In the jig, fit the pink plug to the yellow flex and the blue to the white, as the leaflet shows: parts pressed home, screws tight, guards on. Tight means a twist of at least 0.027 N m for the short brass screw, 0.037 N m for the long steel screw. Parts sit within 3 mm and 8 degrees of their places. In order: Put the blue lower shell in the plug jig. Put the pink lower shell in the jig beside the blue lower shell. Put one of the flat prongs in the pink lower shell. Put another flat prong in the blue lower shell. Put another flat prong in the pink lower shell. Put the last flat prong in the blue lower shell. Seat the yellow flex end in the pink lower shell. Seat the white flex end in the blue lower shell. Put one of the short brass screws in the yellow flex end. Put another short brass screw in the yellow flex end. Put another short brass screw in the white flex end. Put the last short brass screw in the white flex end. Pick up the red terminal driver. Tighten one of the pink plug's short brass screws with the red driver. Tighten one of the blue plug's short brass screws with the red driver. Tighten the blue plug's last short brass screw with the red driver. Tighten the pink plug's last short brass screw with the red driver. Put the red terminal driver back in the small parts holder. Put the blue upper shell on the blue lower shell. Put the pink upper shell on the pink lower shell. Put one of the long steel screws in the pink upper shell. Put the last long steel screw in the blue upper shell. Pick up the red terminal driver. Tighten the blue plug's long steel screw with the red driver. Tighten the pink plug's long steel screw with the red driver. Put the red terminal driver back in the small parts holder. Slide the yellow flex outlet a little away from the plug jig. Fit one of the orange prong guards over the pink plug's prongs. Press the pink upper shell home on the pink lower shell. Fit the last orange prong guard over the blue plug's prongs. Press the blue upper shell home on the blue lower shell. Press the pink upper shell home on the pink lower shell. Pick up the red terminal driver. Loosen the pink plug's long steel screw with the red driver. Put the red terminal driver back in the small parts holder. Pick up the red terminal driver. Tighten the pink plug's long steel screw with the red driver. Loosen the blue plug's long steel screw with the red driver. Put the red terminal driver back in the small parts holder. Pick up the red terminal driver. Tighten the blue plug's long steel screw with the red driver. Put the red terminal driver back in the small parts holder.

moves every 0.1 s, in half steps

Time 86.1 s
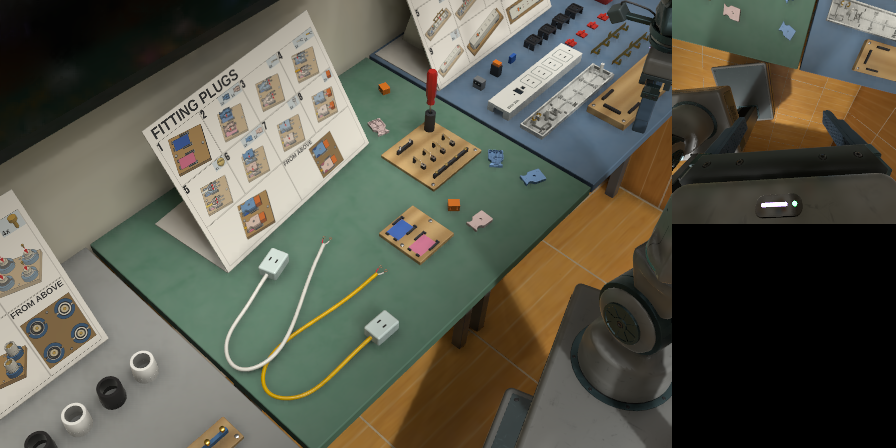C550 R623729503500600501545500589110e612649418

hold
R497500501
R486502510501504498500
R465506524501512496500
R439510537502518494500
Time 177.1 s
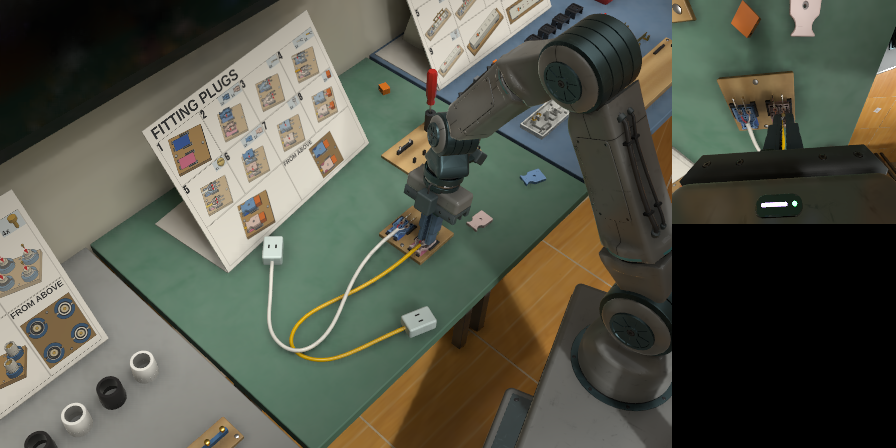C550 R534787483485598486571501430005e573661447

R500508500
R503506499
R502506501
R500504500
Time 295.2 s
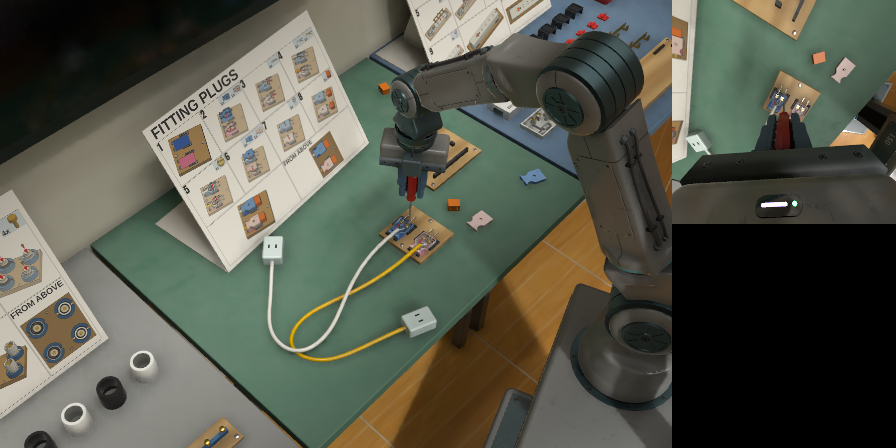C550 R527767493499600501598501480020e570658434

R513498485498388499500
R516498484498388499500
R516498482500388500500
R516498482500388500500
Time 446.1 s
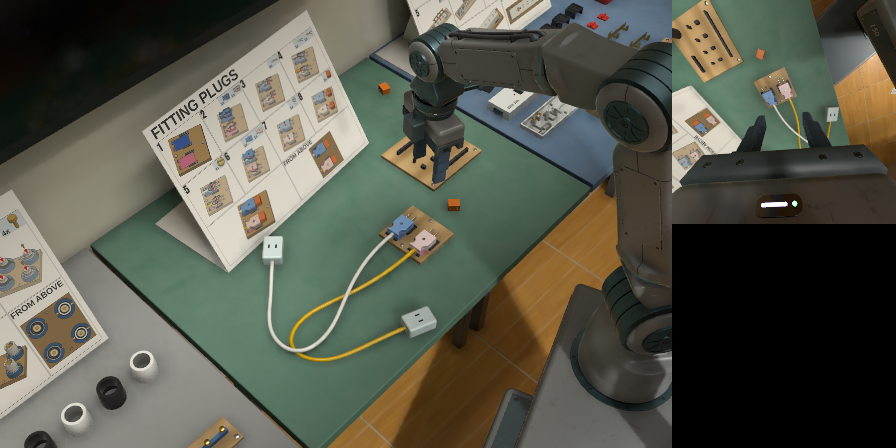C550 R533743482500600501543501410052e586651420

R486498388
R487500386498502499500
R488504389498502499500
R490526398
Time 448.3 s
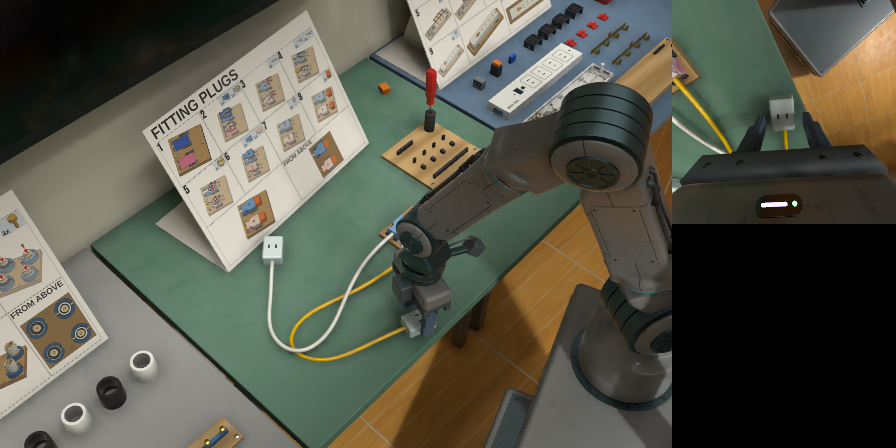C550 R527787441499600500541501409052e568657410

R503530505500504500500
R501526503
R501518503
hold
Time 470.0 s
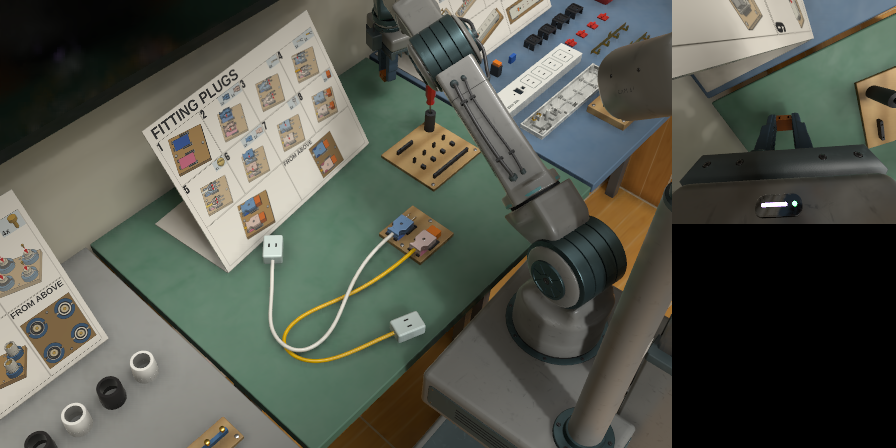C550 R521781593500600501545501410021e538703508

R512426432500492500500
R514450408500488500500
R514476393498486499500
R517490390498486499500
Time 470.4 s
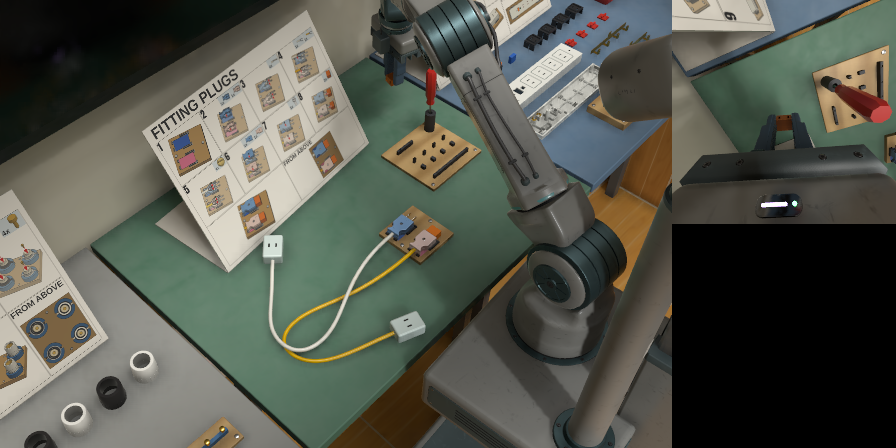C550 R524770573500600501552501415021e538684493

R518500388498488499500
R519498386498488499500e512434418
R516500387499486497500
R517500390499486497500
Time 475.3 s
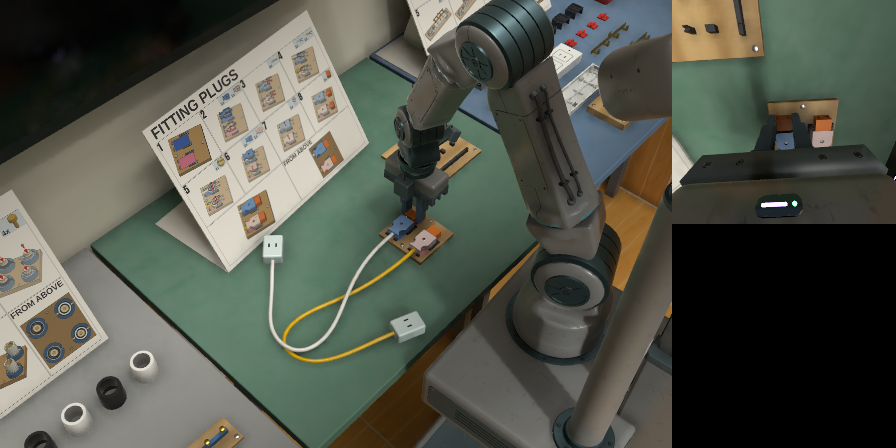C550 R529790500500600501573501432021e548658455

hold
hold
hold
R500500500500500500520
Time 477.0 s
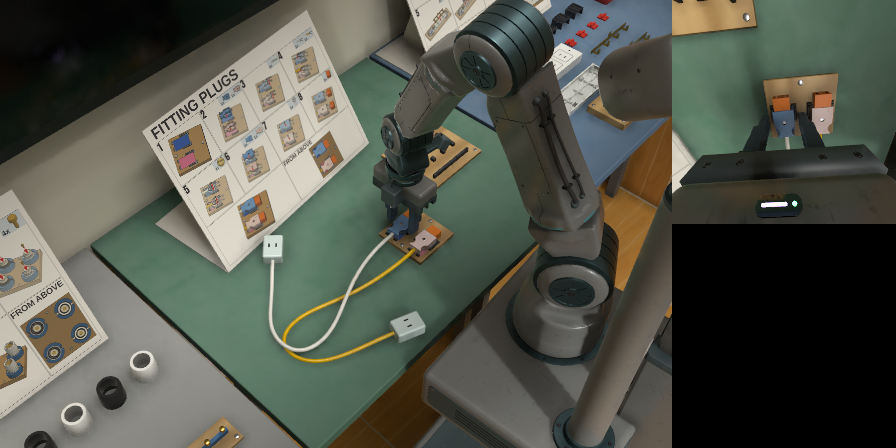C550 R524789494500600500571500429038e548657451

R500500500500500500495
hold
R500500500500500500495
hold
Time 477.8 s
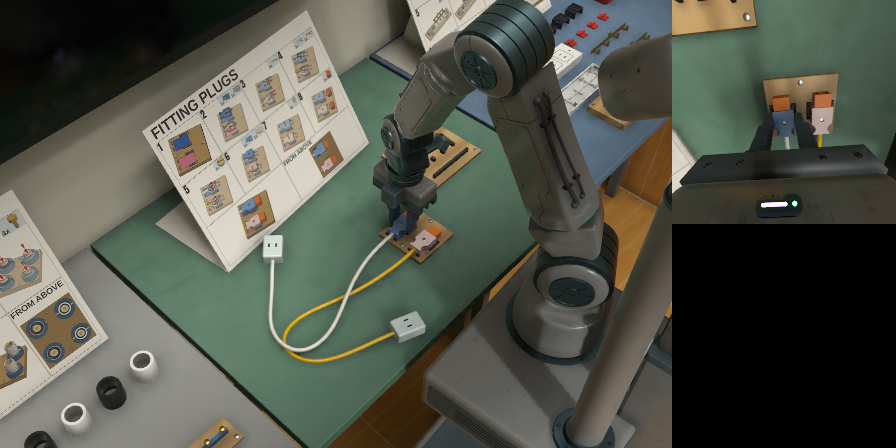C550 R524789494500600501571501430030e548657451

R500498500
R500496500
R500494500
R500492500500500500505
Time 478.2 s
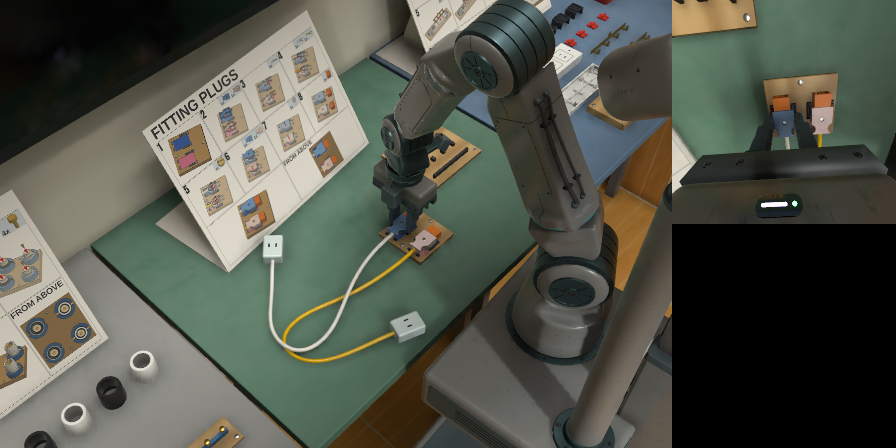C550 R524789494500600501571501429030e548657451

hold
hold
hold
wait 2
R500500500500506500500
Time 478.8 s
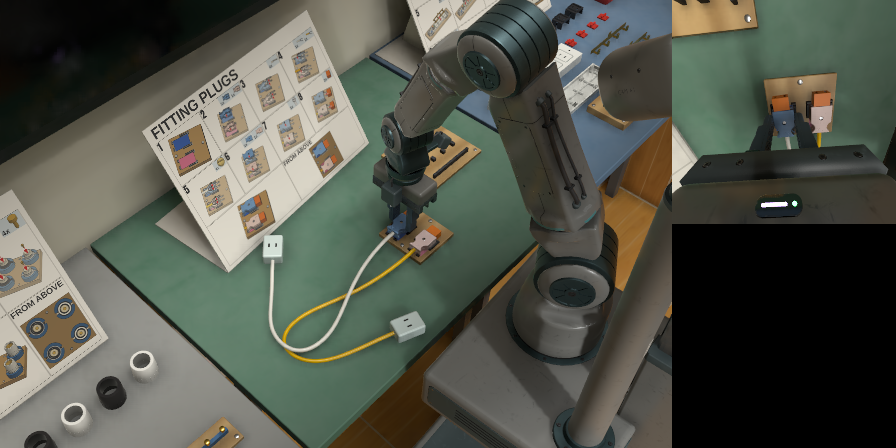C550 R524788494500600501571501429030e549657450

R500500500500512500500
R500500500500510500500
hold
hold
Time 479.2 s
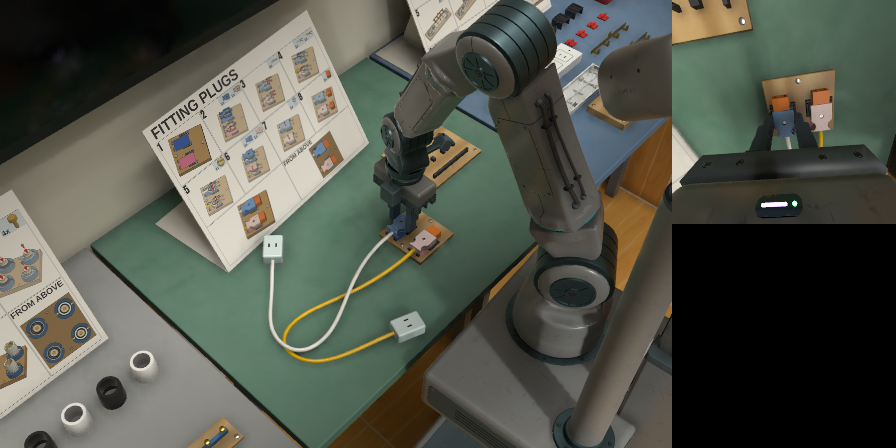C550 R524788494500600501567501425030e548657450

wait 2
R500502500
R500504500
R500506500
R500506500
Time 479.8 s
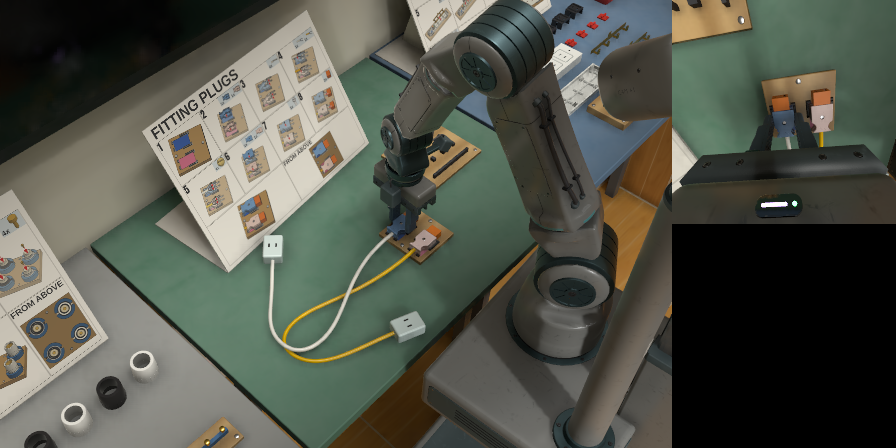C550 R524789494500600501567501426030e548657450

R500506500
hold
R500506500
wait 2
R500504500
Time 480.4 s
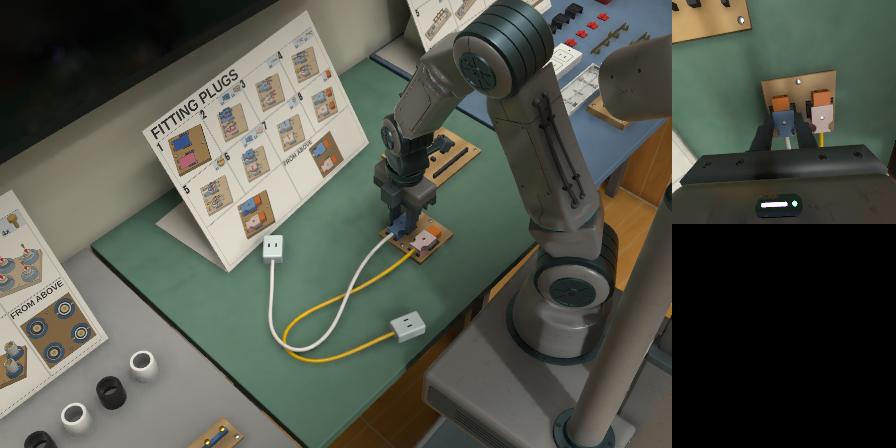C550 R524789494500600501567501426030e547657451

R500500500
hold
R500498500
hold
hold
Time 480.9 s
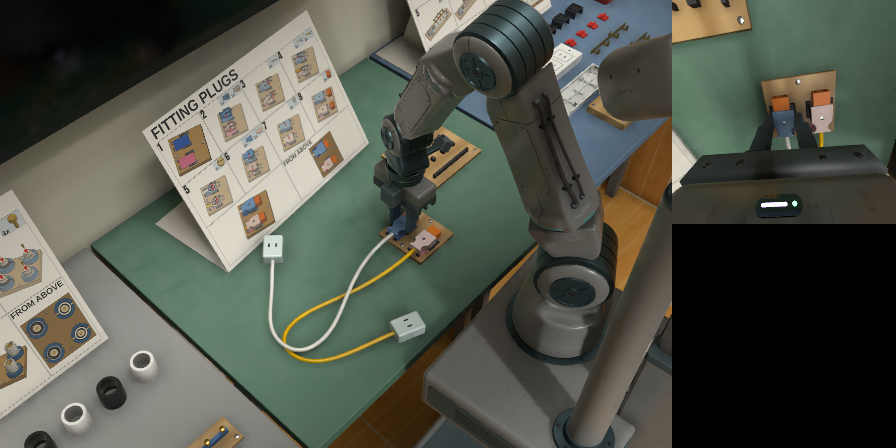C550 R524789494500600501567501426030e547657450

R500498500500500500515
R500498500500500500508
hold
hold
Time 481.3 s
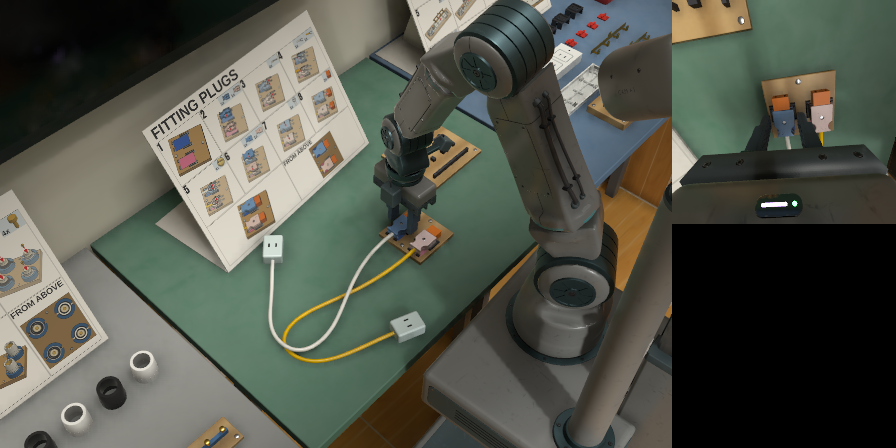C550 R524789494500600501567501426038e548657450

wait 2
R500496500500500500503
R500490500
R500484500
R500484500
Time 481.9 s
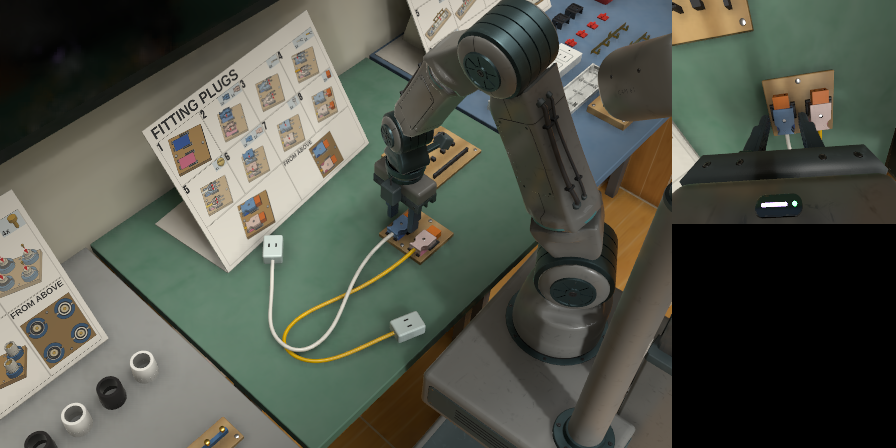C550 R524787494500600501567501426041e549656449

R500488500
hold
hold
hold
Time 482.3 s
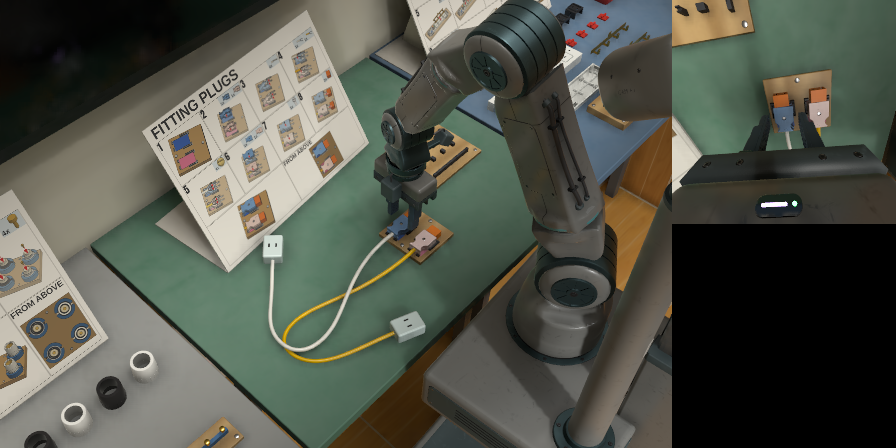C550 R524785494500600501567501426041e550656449

B495500500
B484500500
B470500499
B464500494
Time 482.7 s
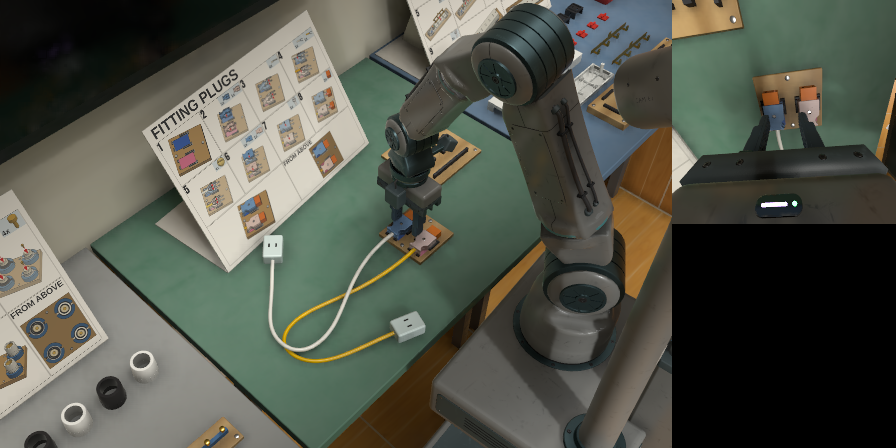C550 R527786489500600501568501427041e554656444

B470501490
B485501490
hold
hold
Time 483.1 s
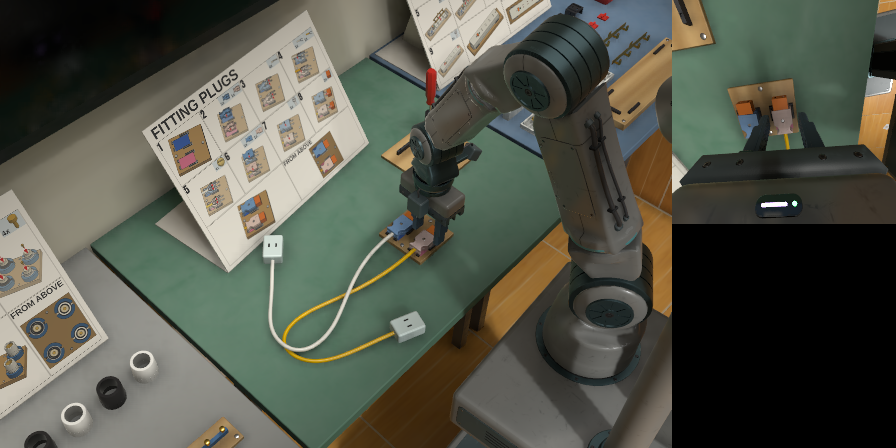C550 R535785485500600501566501425041e561656440

hold
hold
hold
hold
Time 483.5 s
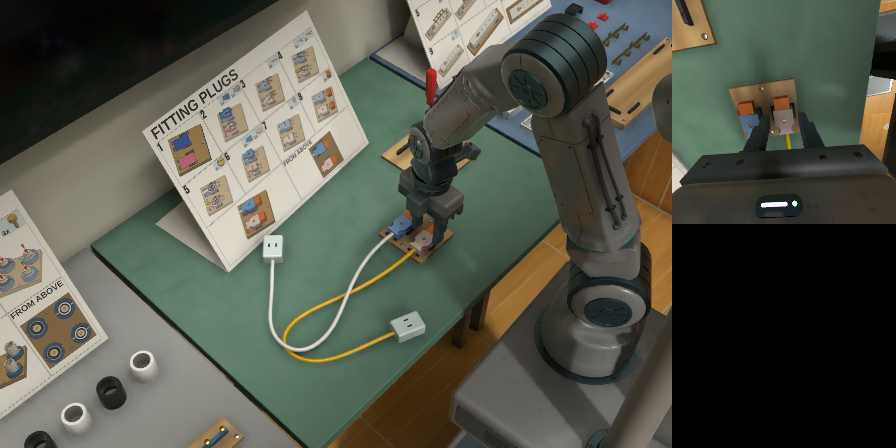C550 R535785485500600501567501425041e561656440

hold
hold
hold
R498508499 B500500500
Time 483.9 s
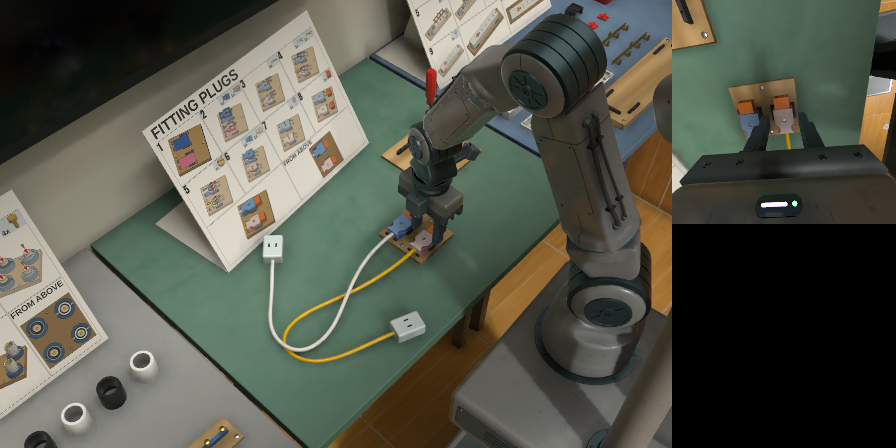C550 R534785485500600501567501426041e561656440

R497514497
R497518497
R498514499
R500508500
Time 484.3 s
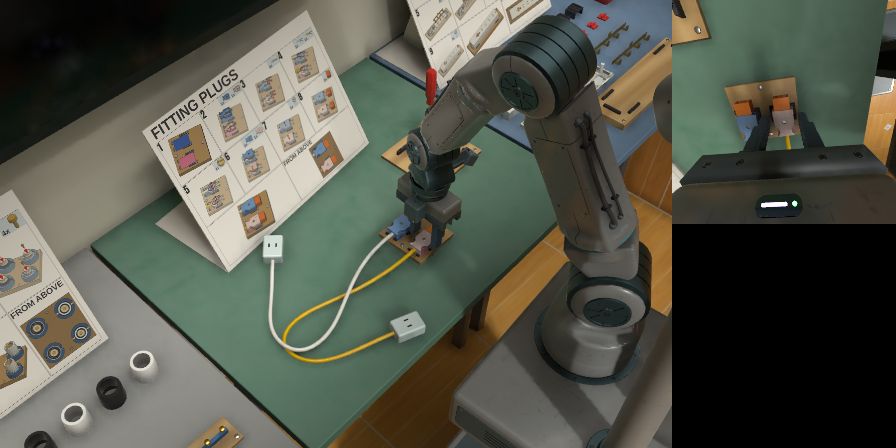C550 R534788485500600501567501426041e558657441

hold
hold
R500500500499500502497
R500500500499500502496
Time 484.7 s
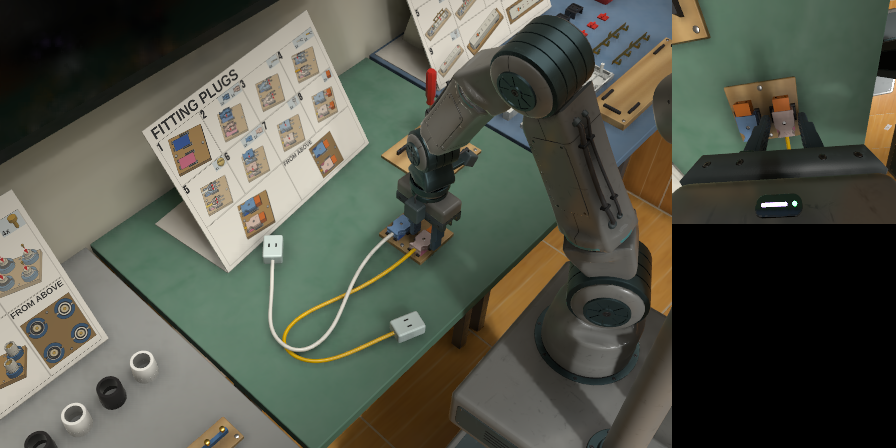C550 R534789485500600501567501426038e558657441

R502500501500500500500
R500500500500500500497
hold
R500500500500500500497
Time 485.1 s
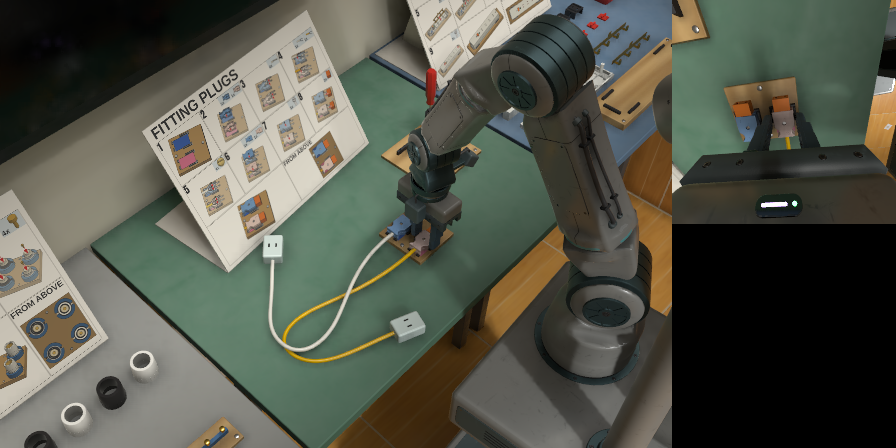C550 R534789485499600501567501426034e558657442

hold
R500500500500500500497
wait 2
R500500500500500500496
R500500500500500500509
hold
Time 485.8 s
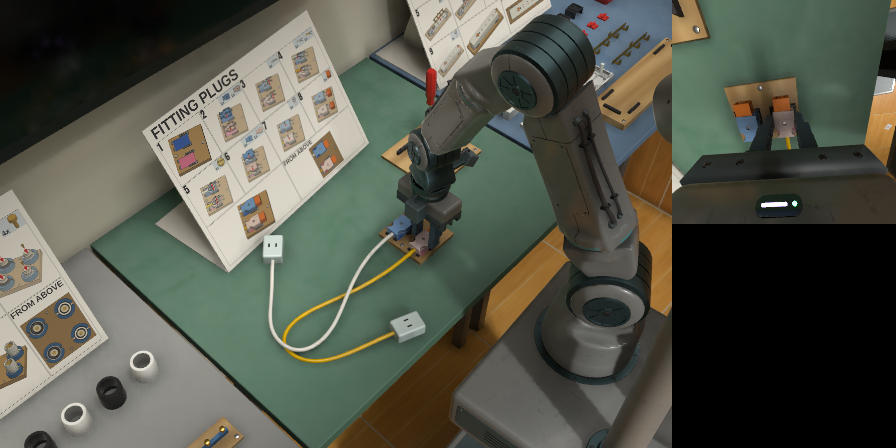C550 R534789485499600501567501426030e558657442

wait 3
R500500500500500500514
R500500500500500500508
R500500500500500500497
hold
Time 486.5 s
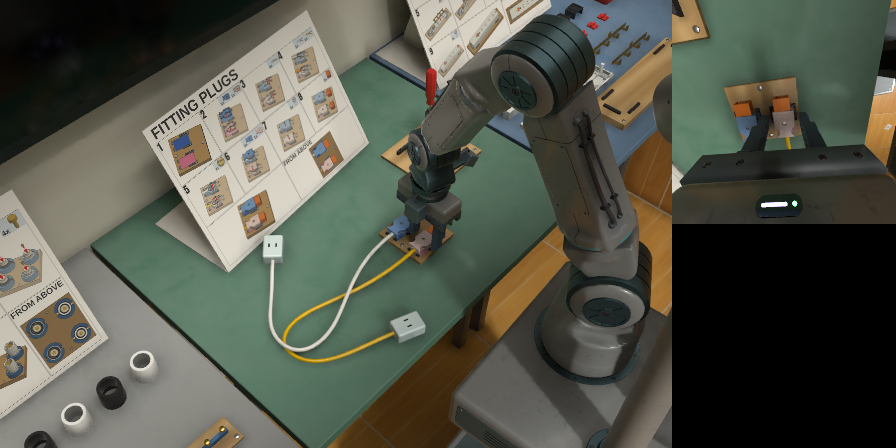C550 R534789485499600501567501426044e558657442

hold
R500500500500500500496
hold
hold
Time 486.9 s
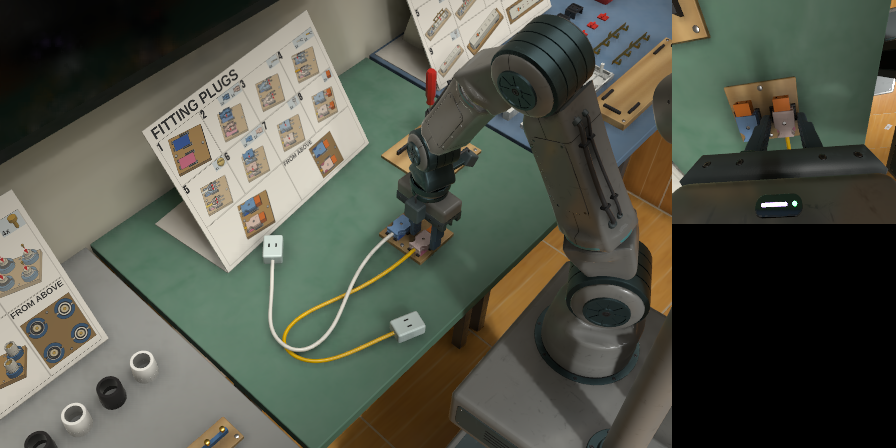C550 R534789485499600501567501426038e558657442

hold
hold
hold
R502500501500500500497
R502500501500500500496
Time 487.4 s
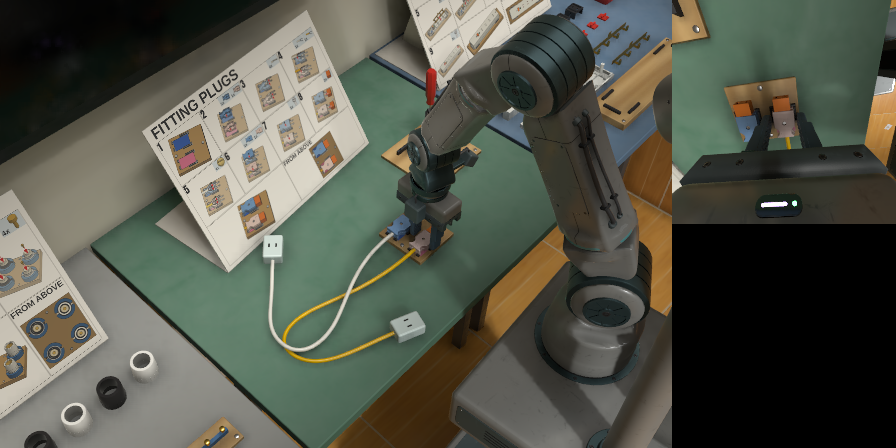C550 R534789485499600501567501426037e558657442

R500500500
hold
hold
R500494500
R500490500
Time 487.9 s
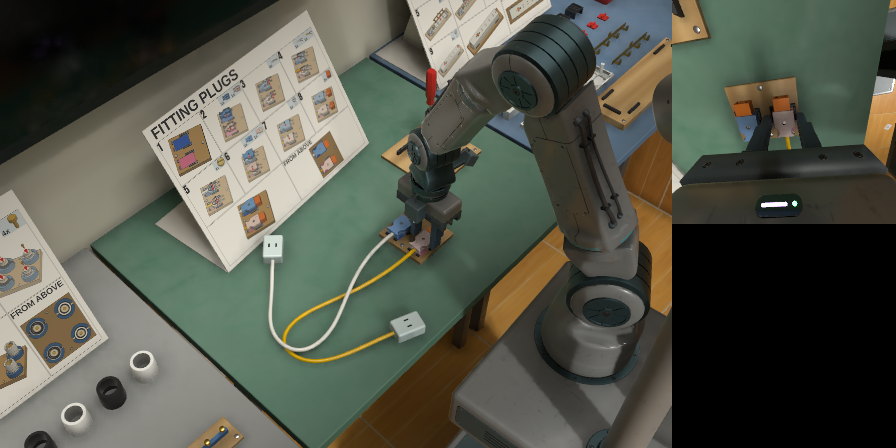C550 R534788485499600501567501426036e558657441

R500484500500500500503
R502480501
R501464504
R498448514500498500505
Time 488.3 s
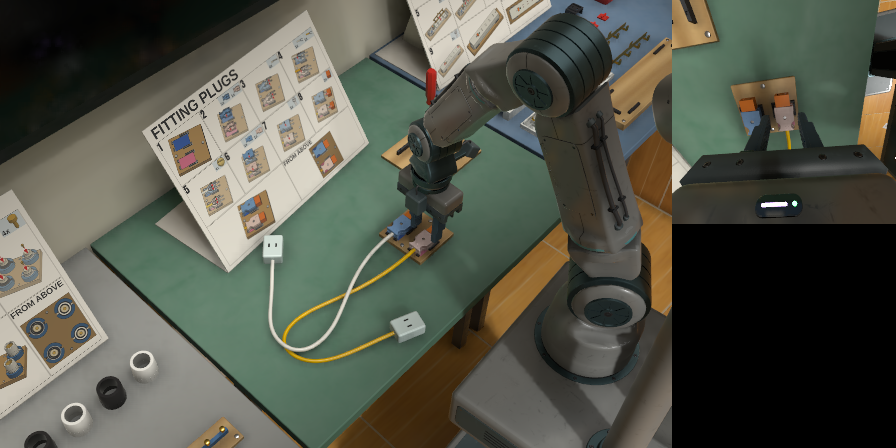C550 R534782485499600501567501426044e562655439

R495436540500494500500
R492436569500490500500
R489446591500488500500
R490460602501488498500
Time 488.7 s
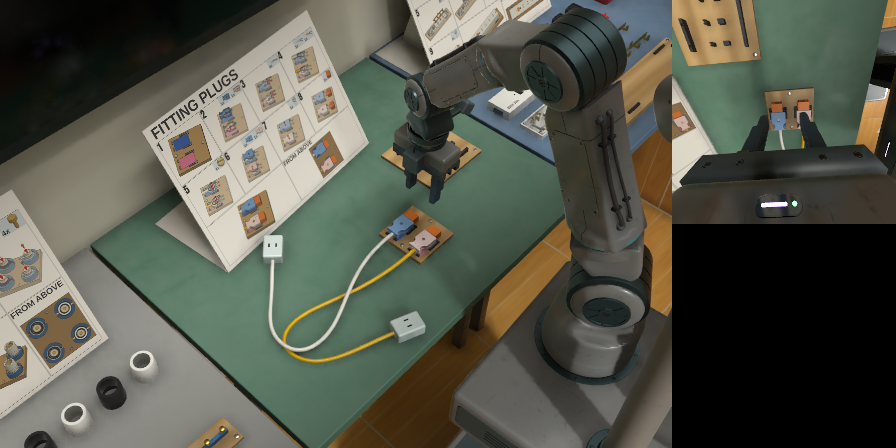C550 R532770500499600501572501431044e566654440

R492466607501486498500
R496466608500486500500
R502466608500486500500
R507466606500486500500
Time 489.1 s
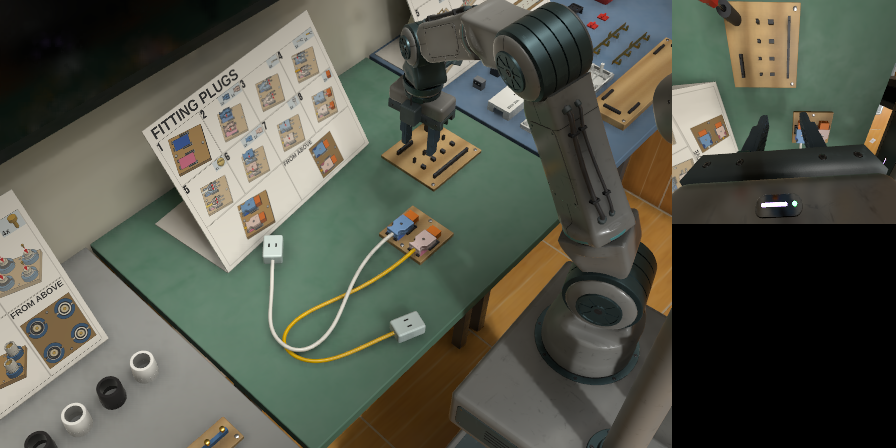C550 R532763522500600500579500438044e559658450

R512468605500486500500
R516466604500486500500
R522466606502486501500
R525466603502486501500
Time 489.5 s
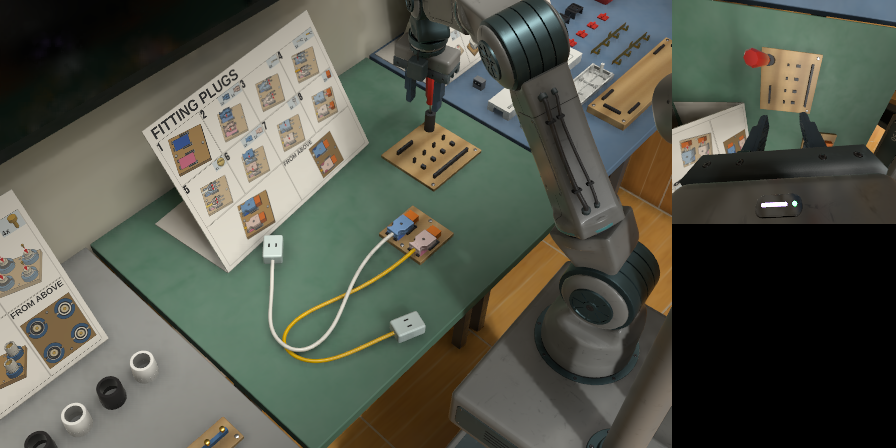C550 R536756544500600501585500447044e556664462

R529470596500486500500
R528476587500488500500
R522486566502490501500
R513496542
